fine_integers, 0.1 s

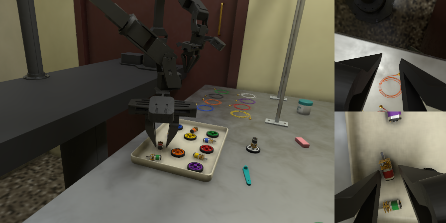R 389 -150 20, -1 1 -100, 92 40 -1, 23. L 300 262 121, -15 -3 -99, 1 100 -3, 23. Camera 607 -623 296, -37 86 -35, 91 41 4
38897,-15025,1976,-17180,-26132,-31,2274,29987,26196,12051,-113,-29924,477,2268

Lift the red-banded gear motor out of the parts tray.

38790,-14984,1846,-17279,-26166,45,82,29980,26198,12052,-117,-29930,463,2318
